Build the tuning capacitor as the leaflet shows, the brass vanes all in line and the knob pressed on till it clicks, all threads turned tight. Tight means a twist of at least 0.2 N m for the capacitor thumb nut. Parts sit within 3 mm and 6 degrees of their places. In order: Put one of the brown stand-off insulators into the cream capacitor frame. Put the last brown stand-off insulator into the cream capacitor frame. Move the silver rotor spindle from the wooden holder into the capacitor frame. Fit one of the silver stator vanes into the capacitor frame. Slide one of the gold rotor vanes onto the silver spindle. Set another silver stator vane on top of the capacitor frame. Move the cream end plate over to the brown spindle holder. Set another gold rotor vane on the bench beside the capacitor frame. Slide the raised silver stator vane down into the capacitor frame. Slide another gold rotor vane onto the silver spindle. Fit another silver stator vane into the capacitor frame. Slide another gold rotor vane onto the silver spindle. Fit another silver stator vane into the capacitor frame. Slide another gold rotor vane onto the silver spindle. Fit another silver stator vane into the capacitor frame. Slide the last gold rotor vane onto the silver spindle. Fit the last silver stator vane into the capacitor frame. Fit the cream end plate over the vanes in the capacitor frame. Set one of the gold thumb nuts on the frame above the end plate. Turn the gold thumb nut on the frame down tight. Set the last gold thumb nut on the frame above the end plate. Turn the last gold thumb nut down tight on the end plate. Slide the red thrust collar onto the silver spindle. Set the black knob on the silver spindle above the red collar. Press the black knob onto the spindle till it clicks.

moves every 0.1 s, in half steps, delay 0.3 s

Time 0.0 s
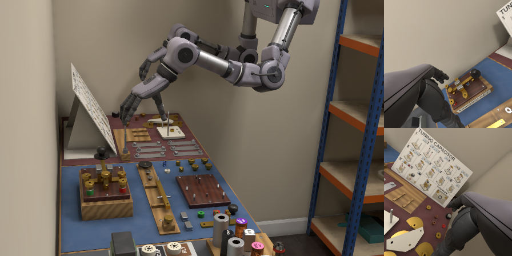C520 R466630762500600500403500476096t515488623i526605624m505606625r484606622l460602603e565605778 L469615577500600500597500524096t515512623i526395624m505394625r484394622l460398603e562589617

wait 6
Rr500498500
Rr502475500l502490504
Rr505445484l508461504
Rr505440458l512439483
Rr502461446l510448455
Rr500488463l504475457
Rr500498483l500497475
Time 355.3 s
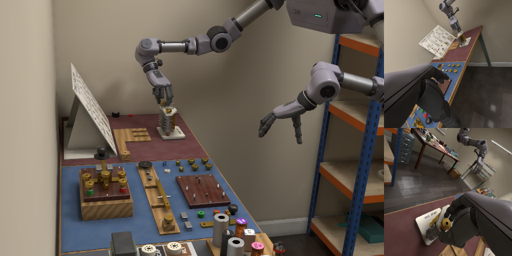C520 R476648730503600496570495429032t515523624i523571625m505571625r489540566l473537559e532583753 L577634604495600502591505459096t515512623i526395624m505394625r484394622l460398603e678593614

hold
hold
hold
Rt500502500i500499500m500498500
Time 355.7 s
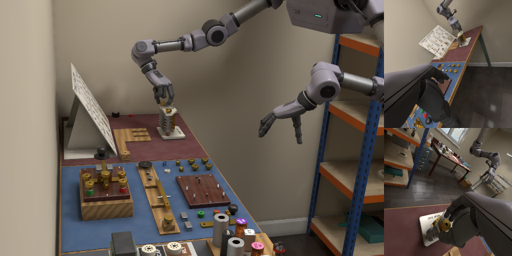C520 R476648729504600497584495446032t515523624i523571625m505571625r489540566l473537559e526576745 L577634604495600502591505459096t515512623i526395624m505394625r484394622l460398603e678593613

R500498500500502500500t500505500i500495500m500495500
R500498500500506500500m500495500
R500500500500514500500t500505500i500495500m500495500
R500500502500534500500t500502500i500495500m500495500
R500502502500554500500i500499500m500499500
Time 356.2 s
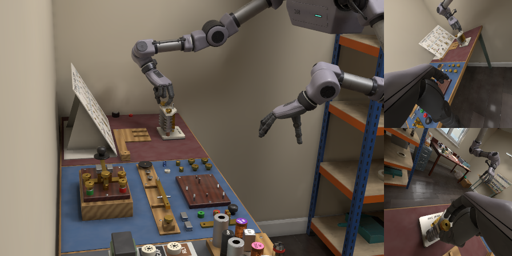C520 R476648729504600497583495445027t515526624i522568625m505568625r489540566l473537559e527576745 L577634604495600502591505459096t515512623i526395624m505394625r484394622l460398603e678593613

R502502504500572500500t500506498i500498499m500498499r500500498l500500499
R500502504498586500500t501512497i500496499m500497498r500500497l500500497
R502500504498592500500t501513496i500494498m500495497
R502500502498594500500t502513496i499493498m500493497r500500497
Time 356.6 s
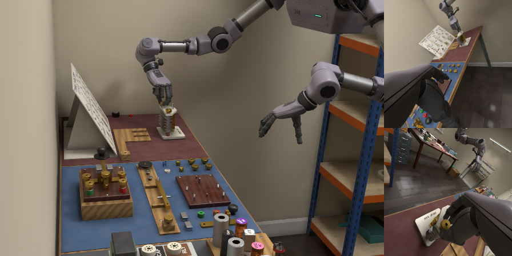C520 R476648729503600497568495427021t515528625i522565626m505563625r489540566l473537559e532584753 L577634604495600502591505459096t515512623i526395624m505394625r484394622l460398603e678593613

R504500500498594500500t502512497i499492498r500500497l500500498
R504500500498596500500l500500498
R502500500498594502500m500493498r500500497l500500498
R502500498500594502500t503512497l500501498
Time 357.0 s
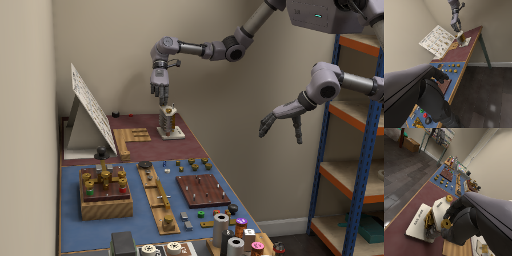C520 R476648730500600496499496400018t514531624i522565625m505564625r489540562l473537556e549596771 L577634604495600502591505459096t515512623i526395624m505394625r484394622l460398603e678593613

R502500498500592502500
R502500498500594502500r500501497l500501498
R502500498500596502500
R502500498500596502500
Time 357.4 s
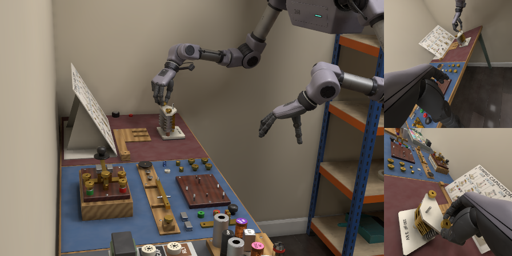C520 R477648730498600496441496419018t514531624i522564625m505563625r489540559l473538554e567604776 L577634604495600502591505459096t515512623i526395624m505394625r484394622l460398603e678593613

R502500498502596500500r500501499l500501499
R502500496502594500500
R500500496502594500500
R500500496502594500500
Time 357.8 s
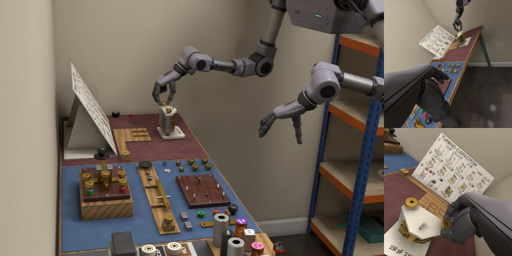C520 R477648730495600498401495486018t515531624i522565625m505563625r488541556l473538552e580610760 L577634604495600502591505459096t515512623i526395624m505394625r484394622l460398603e678593613

R500500496504596500500
R500500496504594500500
R500500496502594500500
R498500498502592500500
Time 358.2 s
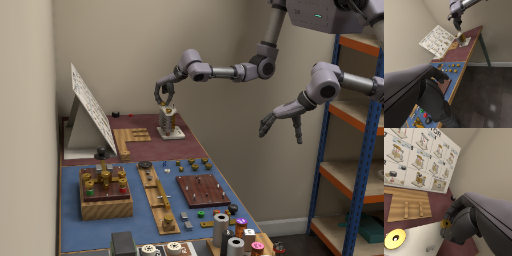C520 R477648729496600501411496546018t515531624i522565625m505563625r488542556l472539551e578608742 L577634604495600502591505459096t515512623i526395624m505394625r484394622l460398603e678593614

R498500498502594498500
R498500498500594498500
R498500498500594498500
R498500500502590498500
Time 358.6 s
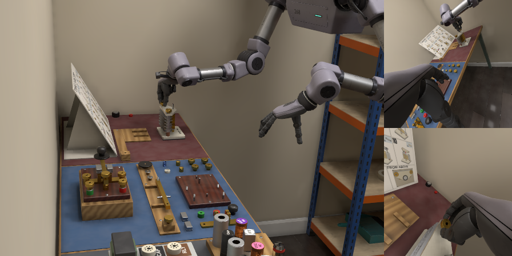C520 R477648729498600504471495595017t515531624i522565625m505563625r488542556l472539551e565602730 L577634604495600502591505459096t515512623i526395624m505394625r484394622l460398603e678593614

R500498502502578498500
R500500502500560498500
R502500502500534498500t503510497i499493498m500495498r500501500l500501499
Rt502508498i499494498
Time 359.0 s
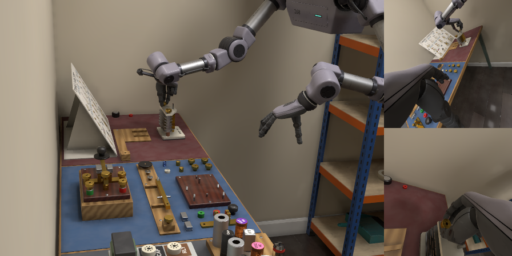C520 R476648729502600505537495593017t515531624i522565625m505563625r488542556l472539551e545588725 L577634604495600502591505459096t515512623i526395624m505394625r484394622l460398603e678593613

R502500502500502500500i500495498m500496498
hold
Rt501511497
Rt501507498i500497499m500498499
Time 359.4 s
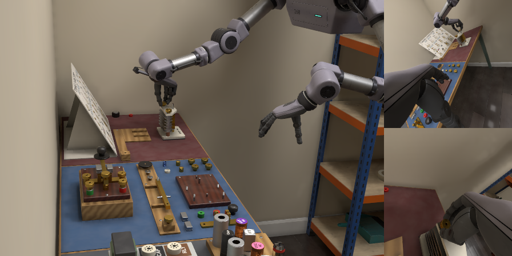C520 R476648729503600504556495583018t516530624i522564625m505562625r488543556l472540551e536580724 L577634604495600502591505459096t515512623i526395624m505394625r484394622l460398603e678593613

R500500500500498500500t500502500i500499500m500499500
R500500500500496500500t500499500i500500501m500501500
R502500500500492500500i500501500
R502500500500486500500t500499500m500501500
R500500500500466500500t500499500i500501499m500501500
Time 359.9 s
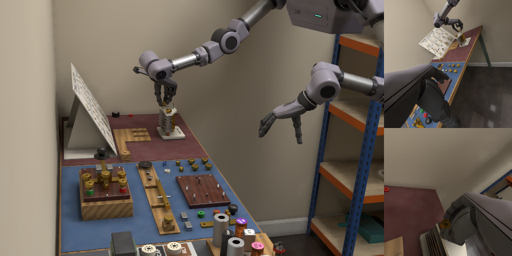C520 R476648729503600504556495583019t515529624i522565625m505563625r488543556l472540550e537580724 L577634604495600502591505459096t515512623i526395624m505394625r484394622l460398603e678593613

R500500500500442500500t500497500i500503500m500503500
R502502500500418500500t500495500i500505500m500506500r500499503l500499503
R502502500500400500500r500499505l501498505
R504502500500394500500r500499505l501498506
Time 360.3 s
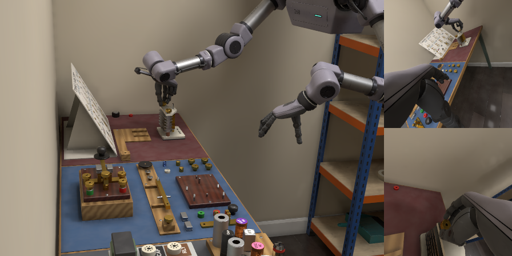C520 R476648729502600504538495592022t516528625i522566625m505564625r488543556l472540550e541584725 L577634604495600502591505459096t515512623i526395624m505394625r484394622l460398603e678593613

R502500502500390502500r500499505l500498505
R500500502500388502500r500499505l500499504
R500500502500388502500r500499504
R500500500498392502500r500499503
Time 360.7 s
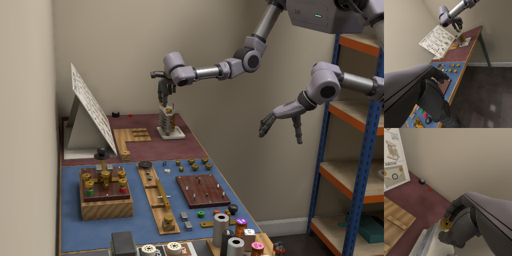C520 R477648729499600504466496594032t515523625i523570625m505570625r488542561l473538556e560599729 L577634604495600502591505459096t515512623i526395624m505394625r484394622l460398603e678593613

R498500500498390502500l500500501
R498500502498392502500
R498498502498390502500
R498498500498390500500
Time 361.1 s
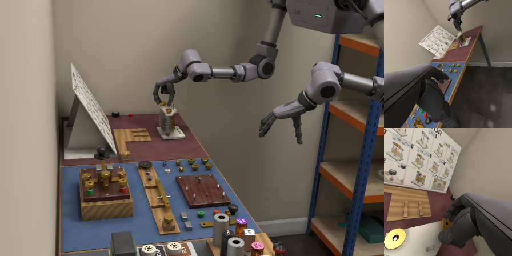C520 R477648729497600502407496537032t515523625i523570625m505570625r489540566l473537559e578608741 L577634604495600502591505459096t515512623i526395624m505394625r484394622l460398603e678593613

R498498500496392500500
R498498500496388500500
R496498500498390498500
R496498500498390498500
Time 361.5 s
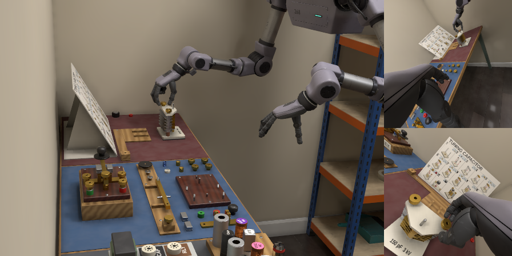C520 R477648730496600500406496467032t515523625i523570625m505570625r489540566l473537560e579609762 L577634604495600502591505459096t515512623i526395624m505394625r484394622l460398603e678593613

R496496498496388498500
R496496500496388496500
R496496500498392496500
R496498498500390498500
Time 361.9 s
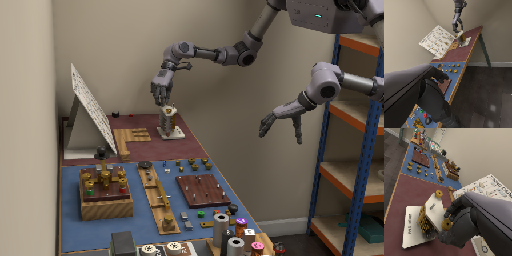C520 R477649730498600497471496404032t515523625i523570625m505570625r489540566l473537560e563602776 L577634604495600502591505459096t515512623i526395624m505394625r484394622l460398603e678593613

R498498496500396498500
R500494496500410496500
R502494496500432498500
R502496498502456498500
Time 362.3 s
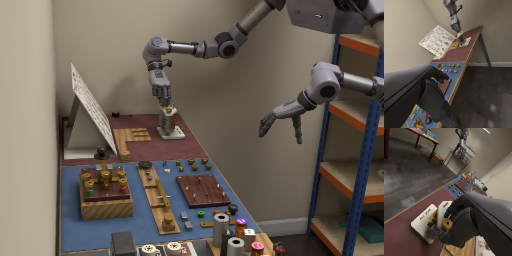C520 R476649730501600496542496409032t515523625i523570625m505570625r489540566l473537560e541591763 L577634604495600502591505459096t515512623i526395624m505394625r484394622l460398603e678593614

R502498500502476498500
R500496500
hold
hold
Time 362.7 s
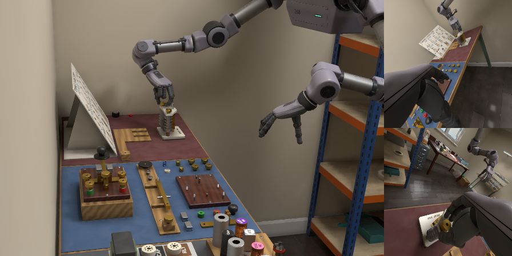C520 R476648729504600496582495443032t515523625i523570625m505570625r489540566l473537560e527577746 L577634604495600502591505459096t515512623i526395624m505394625r484394622l460398603e678593614

R500500498500500500500
Rt500503500m500499501
Rt500506500i500496501m500496501
R502500500500502500500i499493500m500495500
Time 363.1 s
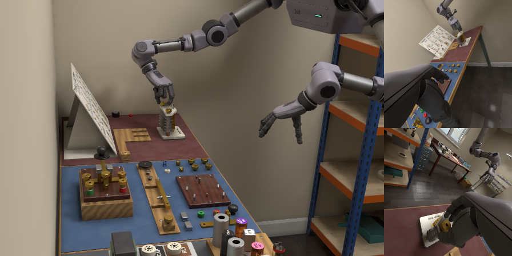C520 R477648730504600497584495446032t515523625i523570625m505570625r489540566l473537560e526576745 L577634604495600502591505459096t515512623i526395624m505394625r484394622l460398603e678593613

R502500500500508500500t499505500i500496501m500494500
R500500502500516500500t499500500i500495500m500495500
R500500502500532500500t500504499i500499500m500499500
R500502502500552500500t501508497i500497498m500498498r500500498l500501498
R500502504500574500500t501514496i500495498m500496497r500500497l500500497
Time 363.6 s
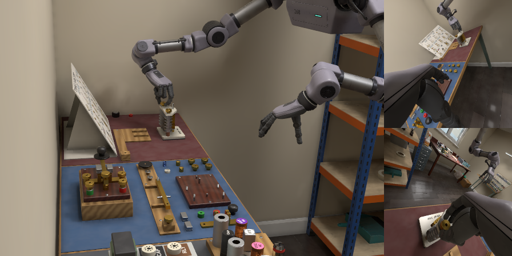C520 R477648729504600497583495444023t515527625i522565625m505565625r489540566l473537560e527577746 L577634604495600502591505459096t515512623i526395624m505394625r484394622l460398603e678593613

R500502504500588500500t502514496i500494498m500495497
R502500502498592500500t502512497i499493498m500495498r500500497l500500498
R504500502498594500500i499492498r500500497l500500498
R504500502498596500500l500500498
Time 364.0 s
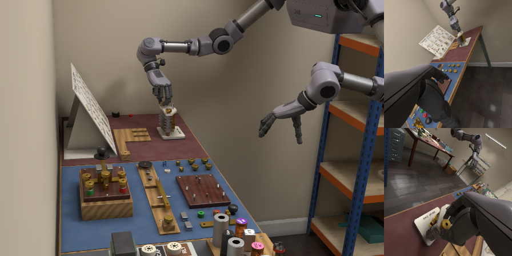C520 R476648730503600496556496417019t514530624i522565625m505563625r489540565l473538558e536588758 L577634604495600502591505459096t515512623i526395624m505394625r484394622l460398603e678593613

R504500500498594500500t503511497r500500497l500500498
R504500500498594502500
R504500500500594502500r500501497l500501498
R504500498500594502500
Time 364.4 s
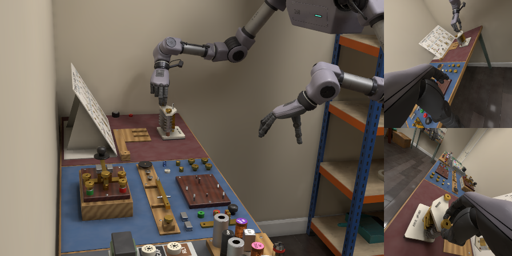C520 R477648730500600496490496401018t513531624i522564625m505563624r489540561l473538555e554598774 L577634604495600502591505459096t515512623i526395624m505394625r484394622l460398603e678593613

R504500498500592502500
R504500498500594502500m500494498r500501498l500501498
R502500498500594500500
R502500498502594500500
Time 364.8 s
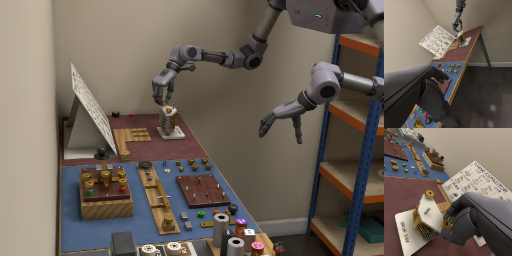C520 R477648730497600496434495425018t514531624i522564625m505563625r488541558l473538553e572606773 L577634604495600502591505459096t515512623i526395624m505394625r484394622l460398603e678593613

R502500496502592500500
R502500496502594500500
R500500496504594500500
R500500496504596500500
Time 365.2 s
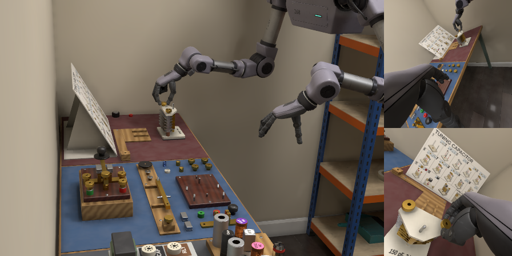C520 R477648730496600498400495495018t514531624i522565625m505563625r488542556l472539551e581610755 L577634604495600502591505459096t515512623i526395624m505394625r484394622l460398603e678593613

R500500496502592500500
R500500496502594500500
R500500496502594498500
R498500496502594498500
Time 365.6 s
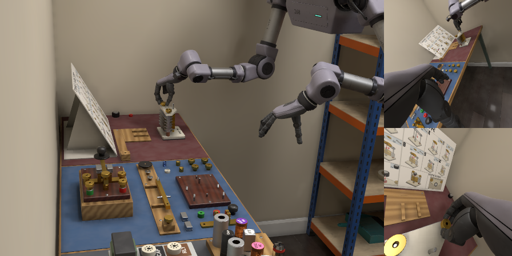C520 R477648729496600502416496554018t514531624i522565625m505563625r488542556l472539551e576607739 L577634604495600502591505459096t515512623i526395624m505394625r484394622l460398603e678593614

R498500498502594498500
R500500498500594498500t505511497r500501500l500501500
R500500500500592498500
R502498500502580498500
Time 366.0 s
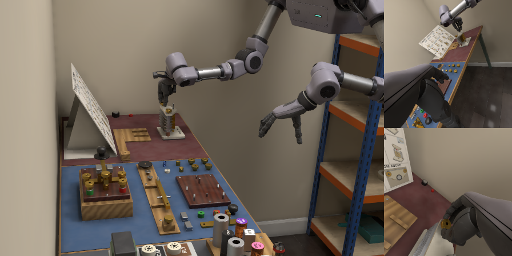C520 R477648729498600504479495598018t513531624i522564625m505563625r488542556l472539551e560599729 L577634604495600502591505459096t515512623i526395624m505394625r484394622l460398603e678593614

R502498500500560498500
R502498502500534498500
R500498502500512498500t506512497
hold
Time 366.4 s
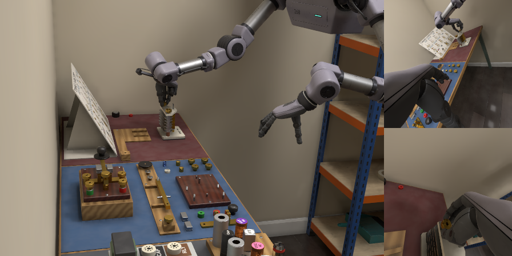C520 R476648729501600505543495590017t513531624i522564625m505563625r488543556l472540551e541585724 L577634604495600502591505459096t515512623i526395624m505394625r484394622l460398603e678593613

hold
R498500502500498500500t505509498i499494498m500498499
Rt502503500i500498500m500499500
R500498502500494500500t500499500i500501500m500501500
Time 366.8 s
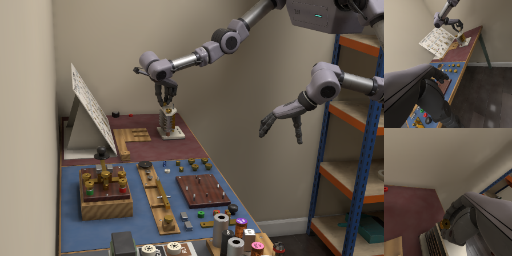C520 R477648729503600504556495582017t513530624i522564625m505561624r488543556l472540551e537580724 L577634604495600502591505459096t515512623i526395624m505394625r484394622l460398603e678593613

R500498502500484500500
R500500500500464500500i500501500m500501500
R500502500500444500500t501500500i500501500m500501500
R502502498500424500500t500498500i500503500m500503500
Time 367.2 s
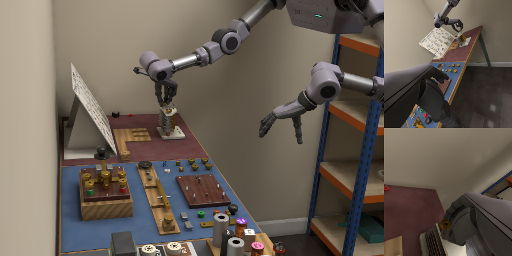C520 R477648729503600504554495584019t513529624i522565625m505562625r488543556l472540551e537581724 L577634604495600502591505459096t515512623i526395624m505394625r484394622l460398603e678593613

R502502500500406502500t501495500i500505500m500507500r500499503l500499502
R502502500500398502500m500508500r500499505l501498505
R502500502500396502500m500505500r500499505l501498506
R500500502500396502500t501499500m500502501r500499505l500499505
